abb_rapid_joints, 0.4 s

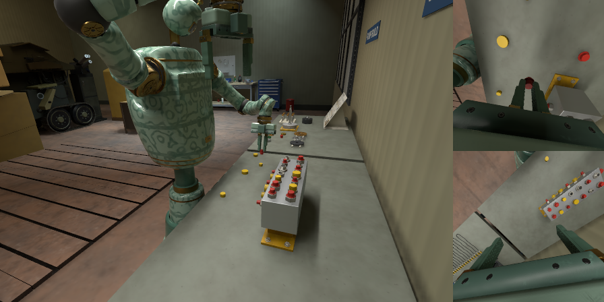R joints 142 59 -114 103 -110 131 -161, 382 -332 1383, 0 0 -100, 42 91 0, 110. L joints 31 42 -47 120 97 -115 4, 342 165 1020, -2 -22 -97, 100 -4 -1, 14. Torso joints 494. Base. Camera 588 -859 1395, -36 87 -34, 93 37 -4
T_ROB_R: MoveAbsJ [141.8,59.2,-114.2,102.6,-109.7,131.0,-161.2], vmax, fine, tool0;
T_ROB_R: g_MoveTo 110.0;
T_ROB_L: MoveAbsJ [31.2,42.0,-47.1,120.2,97.3,-115.0,3.7], vmax, fine, tool0;
T_ROB_L: g_MoveTo 14.4;
Set_torso [494.2];
Set_base [0.0,0.0,0.0];

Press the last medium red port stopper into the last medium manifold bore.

T_ROB_R: MoveAbsJ [141.9,59.2,-114.2,102.5,-109.7,131.1,-161.3], vmax, fine, tool0;
T_ROB_L: MoveAbsJ [45.2,27.1,-54.6,110.7,100.9,-121.9,20.8], vmax, fine, tool0;
T_ROB_L: g_MoveTo 0.0;
Set_base [0.1,-0.1,0.0];
